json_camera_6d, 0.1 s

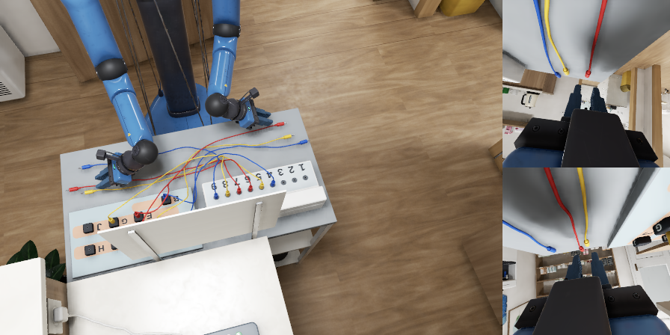R -489 47 1261, -78 41 48, 23 89 -38, 21. L 56 -172 1373, 74 11 66, -23 -89 40, 21. Base. Camera 1248, 3 -41 -91
{"right": {"position": [-0.489, 0.047, 1.261], "rotation": [0.584, 0.187, 0.790, 0.235, 0.893, -0.384], "gripper": 0.021}, "left": {"position": [0.056, -0.172, 1.373], "rotation": [-0.634, 0.445, 0.632, -0.226, -0.889, 0.399], "gripper": 0.021}, "base": [0.000, 0.000, 0.000]}

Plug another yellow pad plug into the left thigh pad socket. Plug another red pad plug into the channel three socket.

{"right": {"position": [-0.489, 0.050, 1.269], "rotation": [0.533, 0.211, 0.819, 0.240, 0.891, -0.385], "gripper": 0.021}, "left": {"position": [0.055, -0.168, 1.385], "rotation": [-0.589, 0.446, 0.674, -0.234, -0.892, 0.386], "gripper": 0.021}, "base": [0.000, 0.000, 0.000]}
